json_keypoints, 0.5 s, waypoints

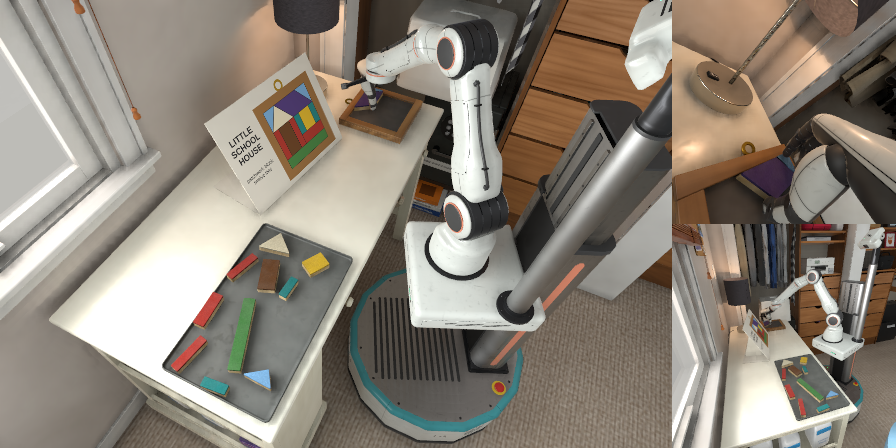R 280 -658 830, -16 -23 -96, 21 -96 20, 51, tips 22 17 177, 21 116 178, 9 62 105, -14 57 94, -31 56 84. Base. Camera 388 651 1760, 0 -61 -79, -100 -3 3
{"arm": {"points": [298.5, -630.4, 945.2, 272.2, -624.2, 823.0, 287.4, -692.4, 837.0], "thumb": [21.8, 16.5, 176.8], "index": [21.5, 116.1, 178.3], "middle": [8.8, 62.0, 105.0], "ring": [-13.9, 57.0, 93.7], "little": [-30.6, 55.5, 84.4]}, "base": [0.0, 0.0, 0.000]}

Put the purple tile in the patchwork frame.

{"arm": {"points": [299.1, -634.9, 944.9, 272.9, -629.3, 822.7, 287.9, -696.8, 836.7], "thumb": [20.8, 17.3, 176.8], "index": [21.5, 116.3, 178.3], "middle": [8.8, 62.0, 104.4], "ring": [-14.6, 57.1, 94.2], "little": [-30.3, 55.5, 84.4]}}
